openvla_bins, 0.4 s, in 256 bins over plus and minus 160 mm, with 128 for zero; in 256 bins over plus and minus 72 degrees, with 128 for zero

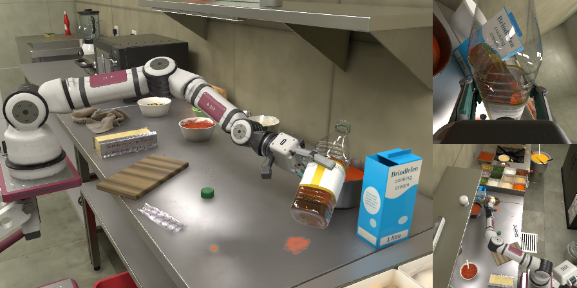R 251 68 947, 70 39 -61, -29 -62 -73, 70. Camera 545, -1 -93 -36

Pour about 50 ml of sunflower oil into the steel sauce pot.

127 133 129 105 123 141 137
